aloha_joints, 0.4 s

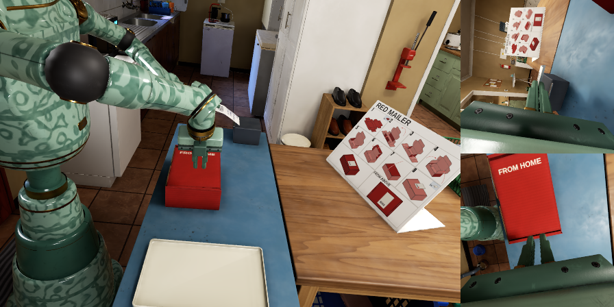R joints 97 32 -115 86 125 -63 -29, 507 -130 157, 2 30 -95, 100 2 3, 12. L joints 41 63 -72 106 -25 -36 27, 547 303 154, 94 -19 -27, -28 1 -96, 0. Torso joints 471. Base. Camera 522 -878 628, 8 86 -50, 99 -2 12
[0.708, 1.107, -1.252, 1.842, -0.435, -0.633, 0.472, 0.00, 1.693, 0.558, -2.013, 1.498, 2.182, -1.095, -0.503, 0.11, 0.471, 0.000, 0.000, 0.000]

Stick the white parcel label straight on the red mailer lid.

[0.593, 0.956, -1.263, 2.091, -0.291, -1.065, 0.382, 0.00, 1.692, 0.558, -2.013, 1.497, 2.181, -1.094, -0.504, 0.11, 0.472, 0.000, 0.000, 0.000]
